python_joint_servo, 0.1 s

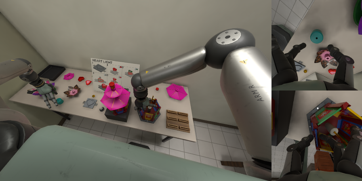R joints 104 -7 -123 103 -60 5 -104, 416 34 892, 6 -10 -99, 51 -85 12, 15, tips 0 -18 144, 23 92 137, 0 15 146, -23 96 135. L joints 91 76 -124 49 -65 22 -75, 371 753 865, -2 -2 -100, 79 61 -3, 62, tips 0 41 145, 23 -103 129, 0 -39 147, -23 -103 129. Torso joints 780. Base. Head 13 53. Camera 126 21 1498, 58 13 -81, 22 -98 0
right.servo_j([1.823, -0.115, -2.147, 1.795, -1.043, 0.087, -1.823])
right.gripper.move(0.015)
right.move_thumb(0.000, -0.018, 0.144)
right.move_index(0.023, 0.092, 0.137)
right.move_middle(0.000, 0.015, 0.146)
right.move_ring(-0.023, 0.096, 0.135)
left.servo_j([1.584, 1.324, -2.169, 0.858, -1.134, 0.376, -1.301])
left.gripper.move(0.062)
left.move_thumb(0.000, 0.041, 0.145)
left.move_index(0.023, -0.103, 0.129)
left.move_middle(0.000, -0.039, 0.147)
left.move_ring(-0.023, -0.103, 0.129)
torso.move(0.780)
base.move(0.000, 0.000, 0.000)
head.move(0.224, 0.933)

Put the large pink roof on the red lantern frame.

right.servo_j([1.835, -0.109, -2.138, 1.804, -1.049, 0.096, -1.820])
right.gripper.move(0.016)
right.move_index(0.023, 0.100, 0.131)
right.move_ring(-0.023, 0.102, 0.130)
left.servo_j([1.585, 1.325, -2.169, 0.859, -1.134, 0.376, -1.300])
left.move_thumb(0.000, 0.040, 0.145)
left.move_index(0.023, -0.103, 0.128)
left.move_ring(-0.023, -0.103, 0.128)
